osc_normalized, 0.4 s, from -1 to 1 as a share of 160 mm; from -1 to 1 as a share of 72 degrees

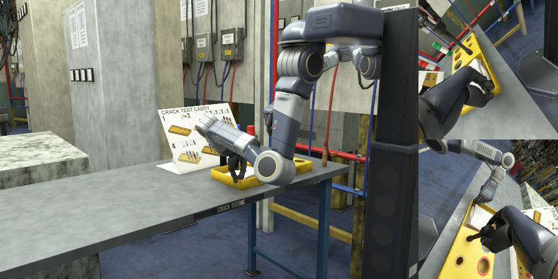R 360 13 184, 0 1 -100, 16 99 1, 16, tips 16 27 123, 15 71 125, 6 45 62, -10 43 56, -22 42 51. L 341 227 38, 0 0 -100, 0 100 0, 0, tips 15 -40 124, 24 -52 126, 7 -53 125, -10 -43 56, -22 -42 51. Base. Camera -555 981 420, 80 -57 -20, -58 -81 -2

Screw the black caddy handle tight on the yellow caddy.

[-0.008, 0.001, -0.002, -0.002, 0.001, -0.307, 0.99, -0.005, -0.005, 0.007, 0.000, 0.000, 0.000, 0.000, 0.000, 0.000, 0.000, 0.000, 0.000, 0.000, 0.000, 0.000, 0.000, 0.003, -0.001, 0.000, 0.000, 0.000, 1.00, 0.000, 0.000, 0.000, 0.000, 0.000, 0.000, 0.000, 0.000, 0.000, 0.000, 0.000, 0.000, 0.000, 0.000, 0.000, 0.000, 0.000, 0.000]
